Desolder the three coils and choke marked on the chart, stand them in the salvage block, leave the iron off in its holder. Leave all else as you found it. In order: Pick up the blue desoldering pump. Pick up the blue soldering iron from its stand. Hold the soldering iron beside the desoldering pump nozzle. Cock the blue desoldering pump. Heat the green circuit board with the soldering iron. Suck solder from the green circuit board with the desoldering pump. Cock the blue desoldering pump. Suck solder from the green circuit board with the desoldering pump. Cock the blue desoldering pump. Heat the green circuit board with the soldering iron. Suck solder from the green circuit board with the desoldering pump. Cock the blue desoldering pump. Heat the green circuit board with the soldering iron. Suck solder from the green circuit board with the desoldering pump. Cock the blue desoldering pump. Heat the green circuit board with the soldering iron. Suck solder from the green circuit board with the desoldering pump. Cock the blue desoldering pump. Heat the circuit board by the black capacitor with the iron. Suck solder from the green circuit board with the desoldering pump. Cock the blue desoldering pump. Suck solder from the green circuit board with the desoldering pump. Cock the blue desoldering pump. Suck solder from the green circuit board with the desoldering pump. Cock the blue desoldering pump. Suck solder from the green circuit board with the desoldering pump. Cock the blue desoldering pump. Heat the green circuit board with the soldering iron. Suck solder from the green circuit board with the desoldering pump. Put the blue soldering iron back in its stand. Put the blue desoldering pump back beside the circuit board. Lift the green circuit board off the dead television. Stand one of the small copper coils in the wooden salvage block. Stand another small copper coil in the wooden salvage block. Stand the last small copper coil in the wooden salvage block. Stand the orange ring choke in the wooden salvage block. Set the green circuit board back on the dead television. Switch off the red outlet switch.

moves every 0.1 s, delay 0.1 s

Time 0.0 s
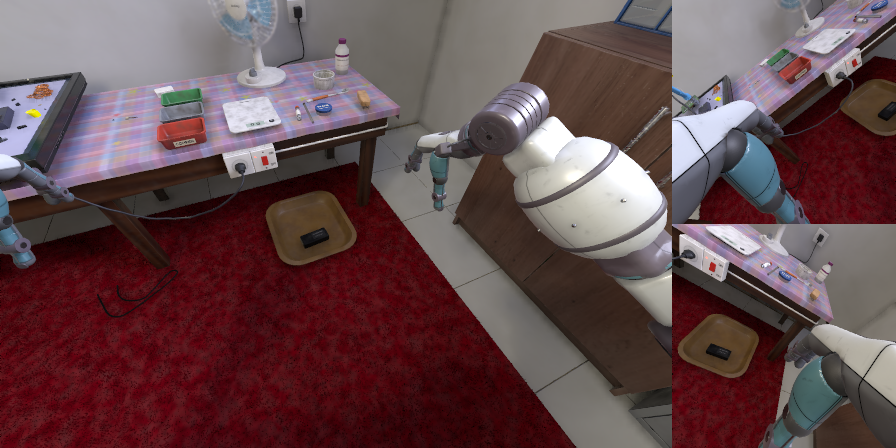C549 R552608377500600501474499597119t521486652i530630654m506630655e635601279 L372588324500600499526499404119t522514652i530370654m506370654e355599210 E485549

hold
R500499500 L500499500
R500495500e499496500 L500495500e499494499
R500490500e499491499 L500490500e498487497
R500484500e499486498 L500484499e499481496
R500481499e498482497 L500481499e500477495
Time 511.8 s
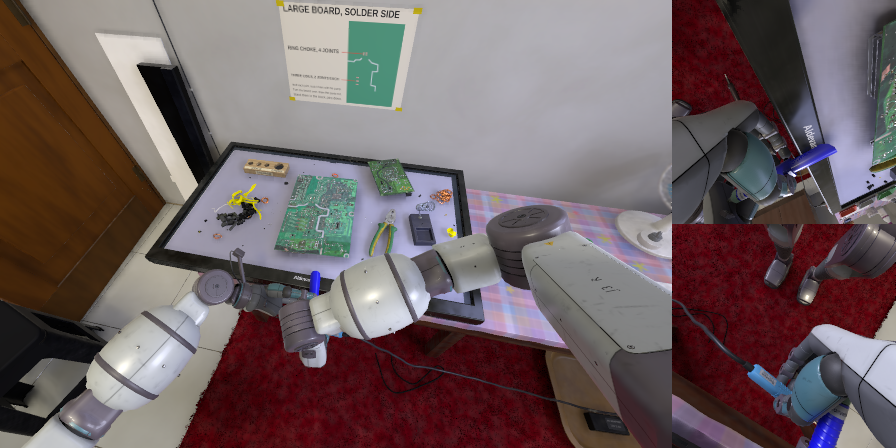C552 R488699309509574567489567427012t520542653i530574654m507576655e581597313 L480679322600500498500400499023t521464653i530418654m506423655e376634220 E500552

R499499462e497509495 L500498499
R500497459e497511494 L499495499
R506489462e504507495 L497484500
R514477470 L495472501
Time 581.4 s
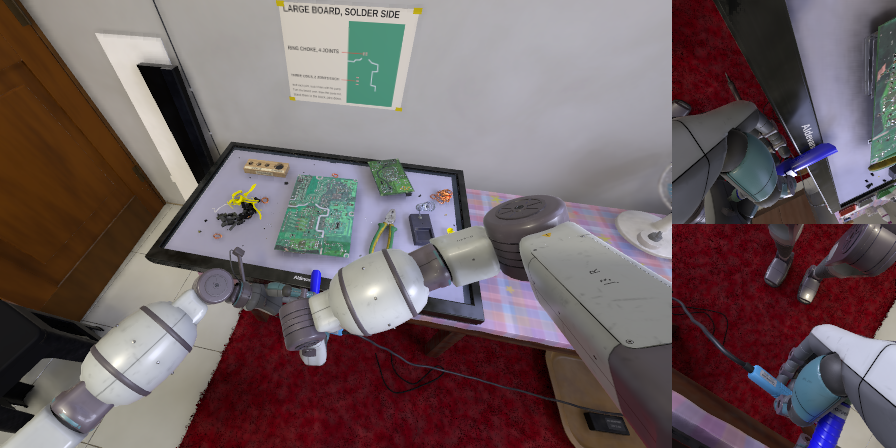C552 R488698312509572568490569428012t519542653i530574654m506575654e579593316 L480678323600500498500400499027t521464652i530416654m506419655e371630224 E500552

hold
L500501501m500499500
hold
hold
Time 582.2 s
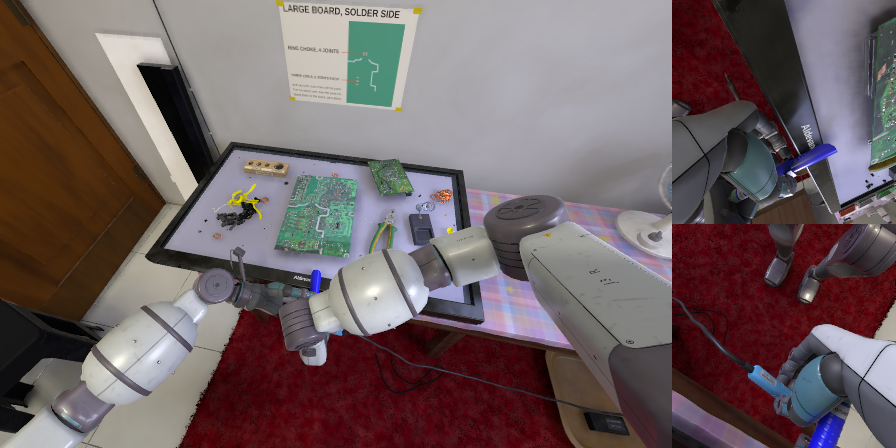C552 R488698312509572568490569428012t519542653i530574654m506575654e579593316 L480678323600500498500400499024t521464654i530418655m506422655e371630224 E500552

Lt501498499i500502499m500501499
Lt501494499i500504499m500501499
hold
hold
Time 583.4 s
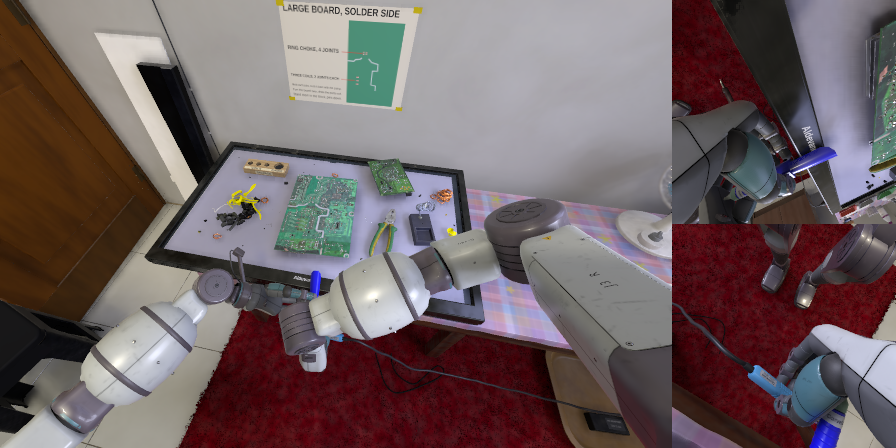C552 R488699306510575565489566426012t519542653i530574654m506575654e579594315 L480679323600500498500400499022t519463654i530419655m506422655e371630224 E500552

R500500499
hold
hold
hold
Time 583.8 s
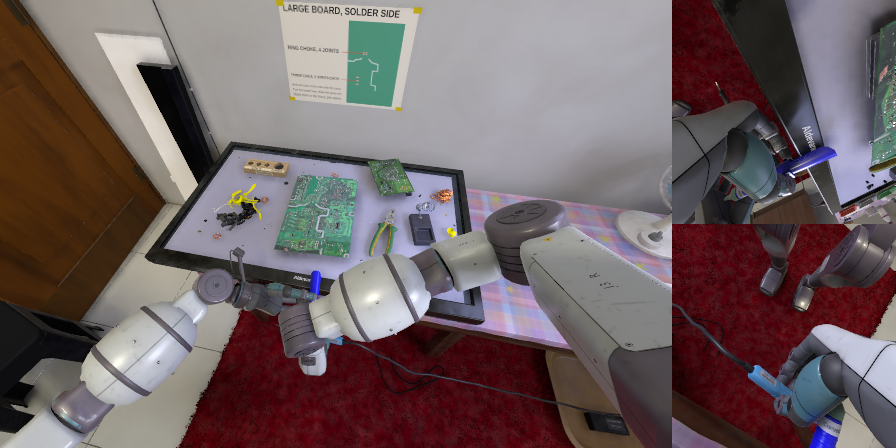C552 R488699305510576565489565425012t519542653i530574654m506575654e580594315 L480679323600500498500400499022t520463654i530419655m506422655e371630224 E500552

R500500490 L500500499
R499500480 L500499498
R499500469 L500498498
R500497467 L500495499
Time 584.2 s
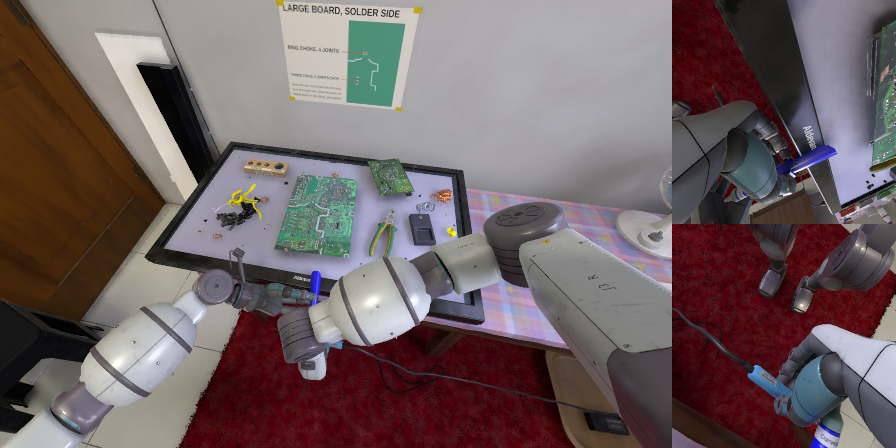C552 R488699300510576564489565425012t519542653i530574654m506575654e579597313 L480678322600500498500400499022t521463654i530419655m506422655e371630223 E500552

R507487467 L498484500
R516475473500500499500e511493501 L495472501
R524464487500500498500e518480506 L493466504
R527458501499500496500e521471509 L493467506503501500500
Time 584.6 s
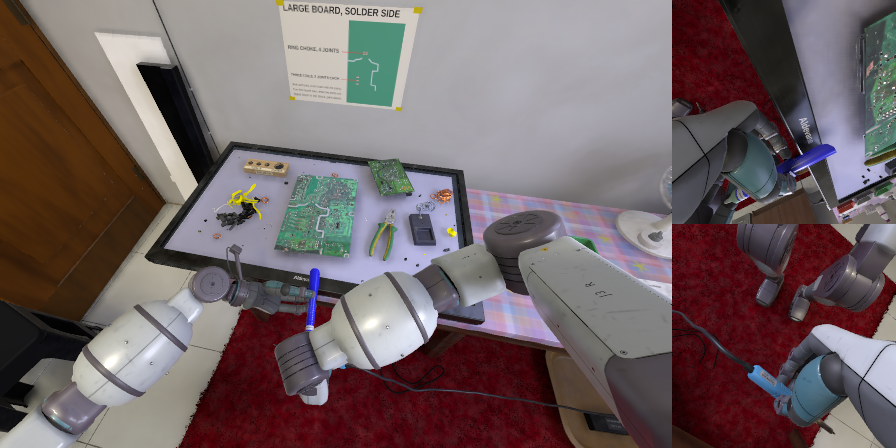C552 R492692288510576564489565425012t519542653i530574654m506575654e583595313 L478671323600500498500400499022t521463654i530419655m506422655e367627224 E500552

R529453512499500495500e525465510 L491470510509500500500
R529452514499500495500e525463509 L490472514516499500500
R530452514499501495500e525462508 L489474516519499500500
R530453514499501495500e525461506 L489474518520499500500
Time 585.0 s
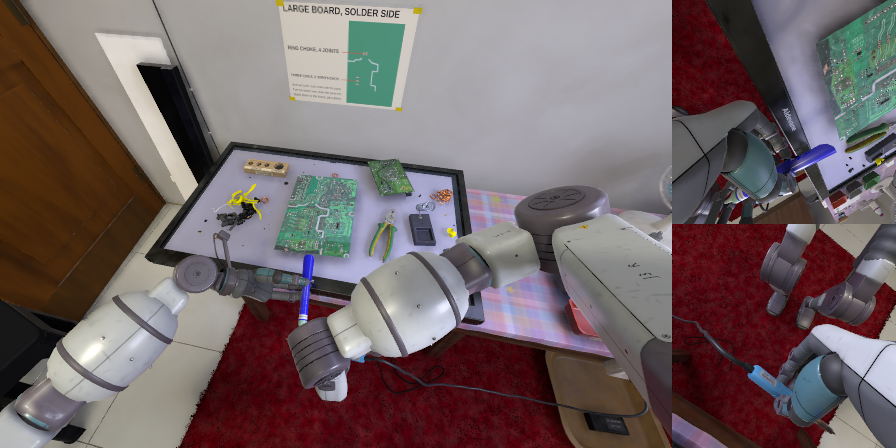C552 R503674291514576563493565424012t519542653i530574654m506575654e593581317 L475659327600501499501401484022t521463654i530419655m506422655e363624223 E500552

R529454515499501495500 L489476519520498500500
R527456518500501495500 L489475520520498500500
R523461525500501495500 L489476519520498500500
R518469533500500495500 L489476520520498500500
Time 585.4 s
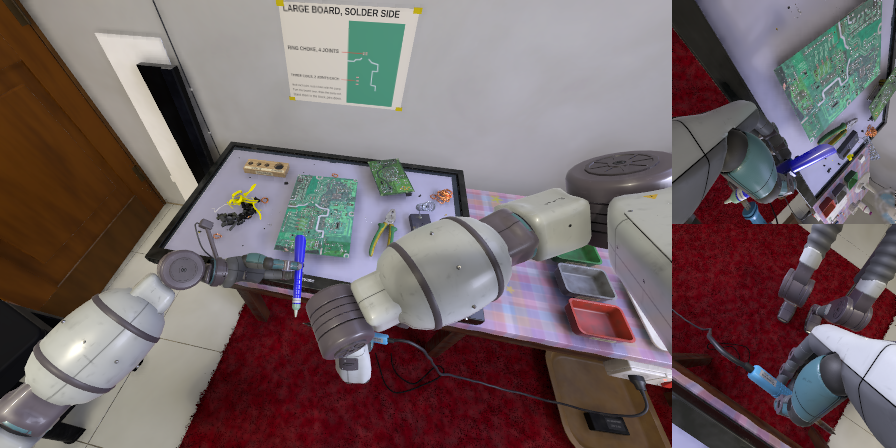C552 R514658296518576562495564423012t519542653i530574654m506575654e601570317 L471651334600502500502408460022t521463654i530419655m506422655e362623221 E500552

R512478543499500496500 L491479522519498500500
R507486550499501497500 L494481527519498500500
R504490556500501497500e501477504 L497485536519498500500
R502492557500500497500 L500489544518498500500
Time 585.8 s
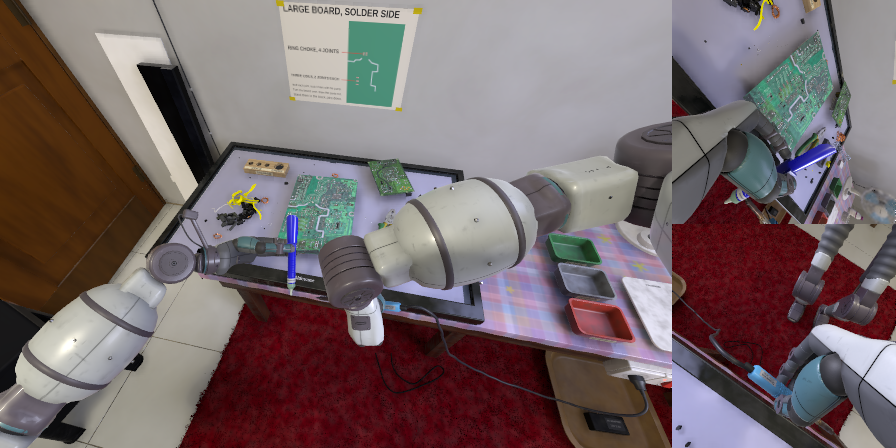C552 R519648312522576561498563423012t519542653i530574654m506575654e608558317 L467642344600502502503422437022t521463654i530419655m506422655e363624221 E500552

R502492558500500497500 L503491549518499500500
R502492557500500498500 L504494551517499500500
R503492558501500498500 L505495551517498500500
R502492557500500498500e489488507 L505495552517497500500
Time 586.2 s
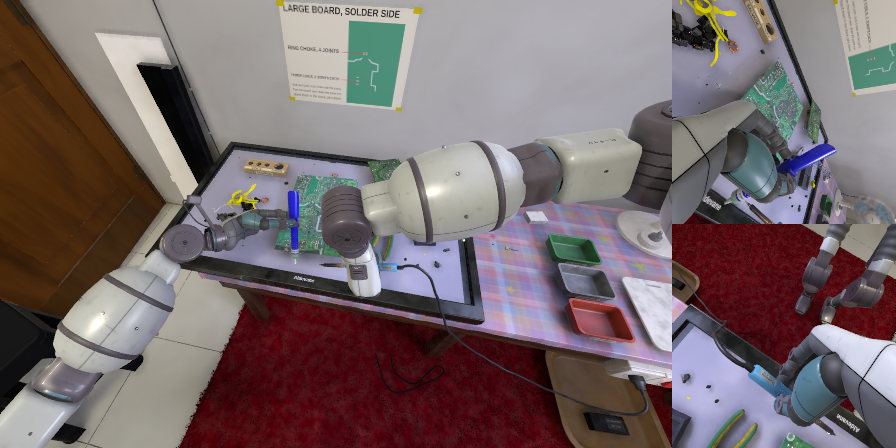C552 R521644338525575561500563422012t520542653i530574654m506575654e606551319 L468638365600502504504443418022t521463654i530419655m506422655e376632235 E500552

R502492556500500497500e487488508 L505495552518497500500
R502492557e485490508 L505495552518498500500
R502493557501499498500e484494508 L505496552518498500500
R503493557500500498500e484495508 L506495552517498500500
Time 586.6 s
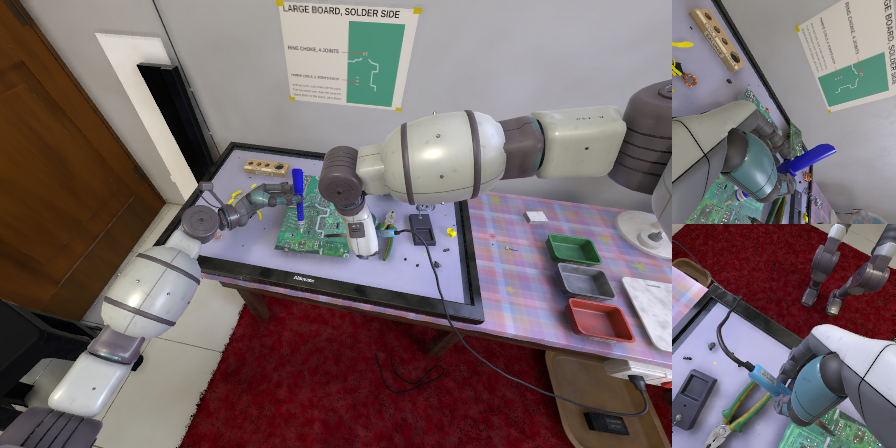C552 R522641361528575560502562422012t520542653i530574654m506575654e600547323 L470636386600501506506465406022t521463654i530419655m506422655e391638249 E500552

R502493556500500497500e480496509 L505495552517497501500
R501492556e477496510 L505496551517497501500
R497495552501499498500e474498510 L504499546516498500500
R494500546501499498500e471502510 L504504537513498500500
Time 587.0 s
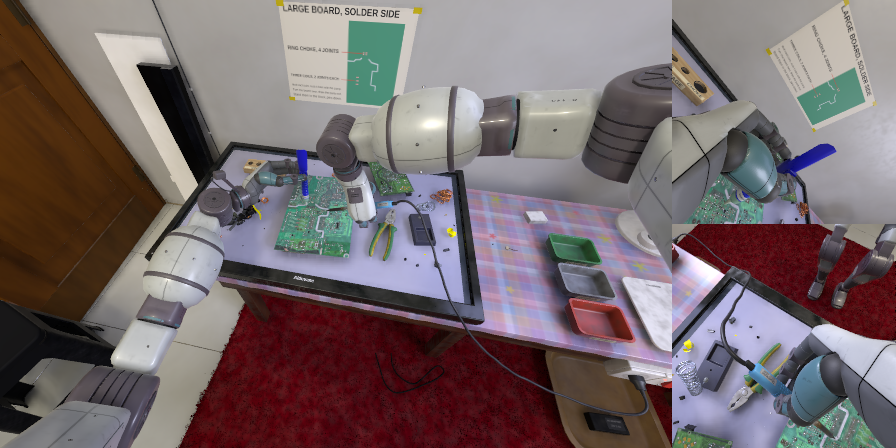C552 R523638383530575559504561421012t520542653i530575654m506575654e591546326 L472634406600500508508489401022t521463654i530419655m506422655e409639265 E500552

R487507535 L503511523
R481513524 L502518509
R477517517 L500514501500499500500
R477517514
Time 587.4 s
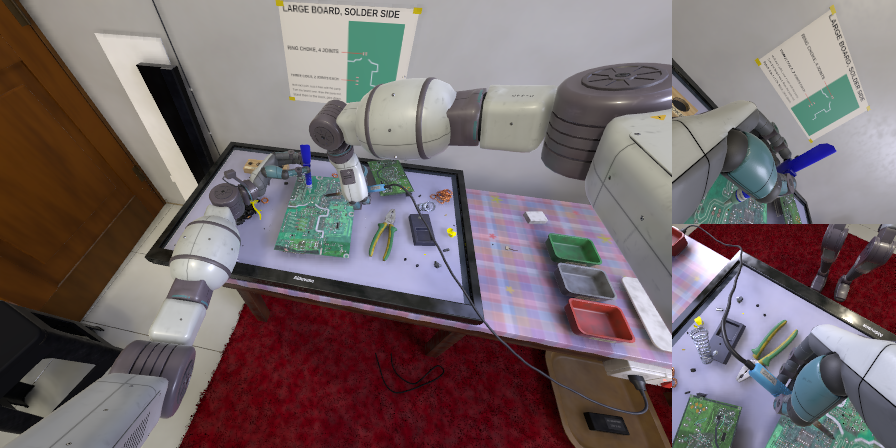C552 R517642397531574559505561421012t520542653i530575654m506575654e579550329 L473639414600499509509497400022t521463654i530419655m506422655e417638270 E500552

R484511509
R493505503
Rt503529489i499481493m500490496
hold
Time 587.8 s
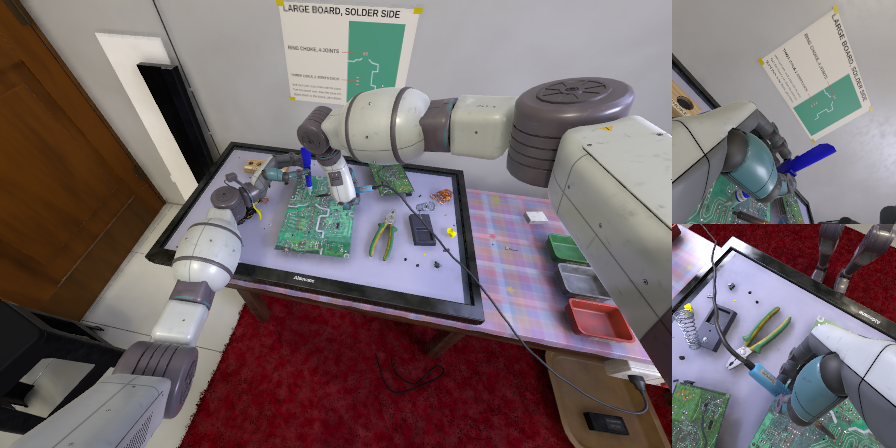C552 R512646400531574560505561421012t520542653i530575654m506575654e574553330 L473639414600499509509498400022t521463654i530419655m506422655e417638270 E500552

hold
hold
hold
R500500500
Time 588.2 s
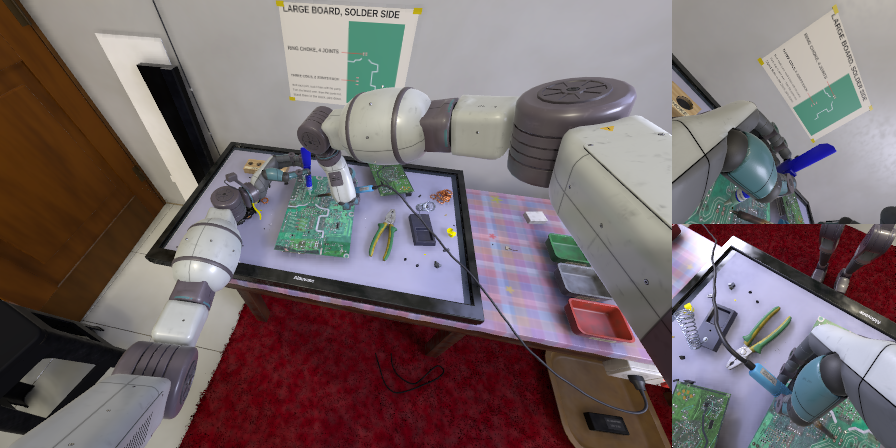C552 R512646400531574560505562422012t520542653i530575654m506575654e574553330 L473639414600499509509498400022t521463654i530419655m506422655e417638270 E500552

L499499499
hold
hold
hold
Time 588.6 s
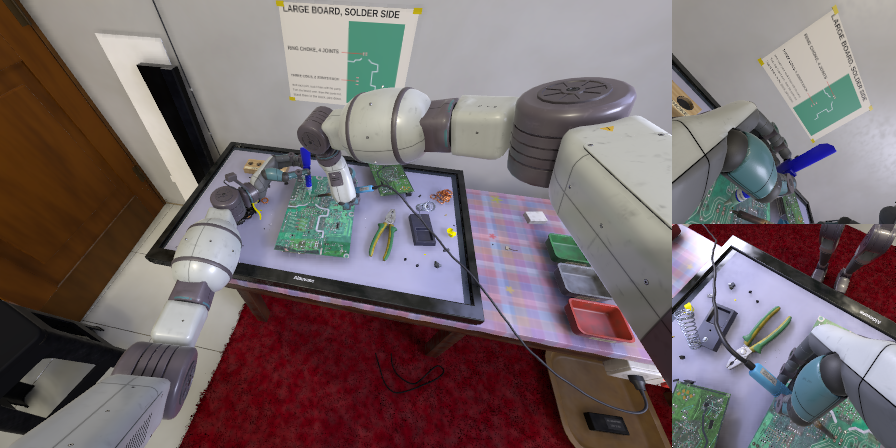C552 R512646400531574560505562422012t520542653i530575654m506575654e574553330 L472639414600499509509498400022t521463654i530419655m506422655e416638270 E500552

R496503504 L501501500501500500500
R492506508500499501500
R492507507 L502502500501500500500
R495505503t502529489 L501502500502500501500
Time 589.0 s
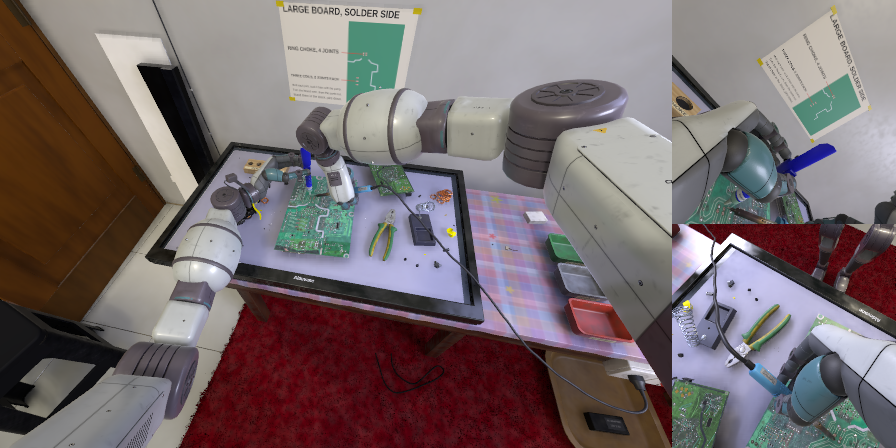C552 R510647402530574560505562421012t520542653i530575654m506575654e571555331 L473639414600499509509499400022t521463654i530419655m506422655e417639270 E500552

R498503500
R500503499 L501501499
L501502500501500500500
R500501499 L501502500502500500500
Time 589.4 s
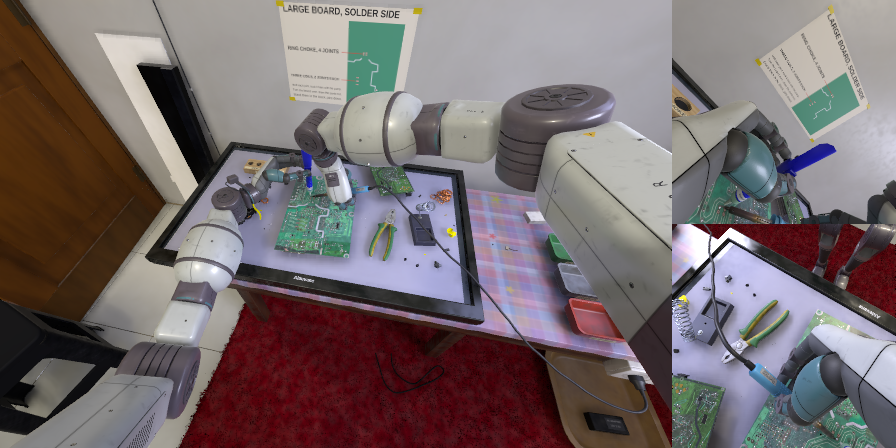C552 R509649402530574560505562422012t520542653i530575654m506575654e570555331 L473640414600500509509501400022t521463654i530419655m506422655e418639270 E500552

hold
L500500500
hold
hold
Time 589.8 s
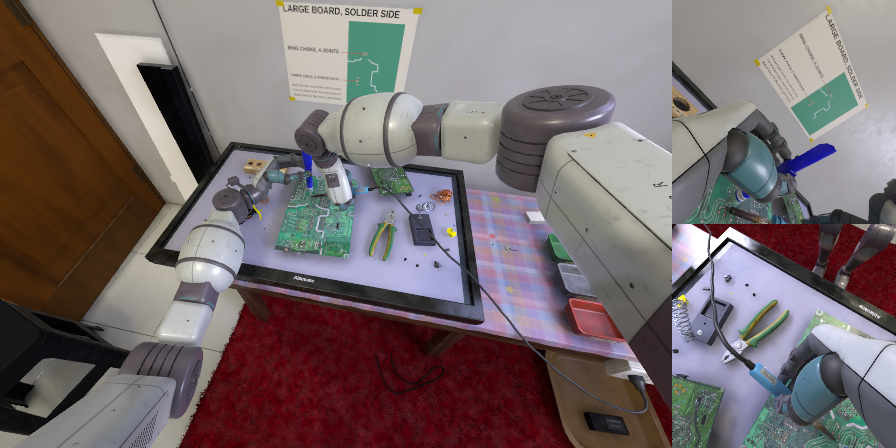C552 R509649402530574560505562422012t520542653i530575654m506575654e570555331 L474641414600500509509502400022t521463654i530419655m506422655e419639270 E500552

hold
hold
hold
hold
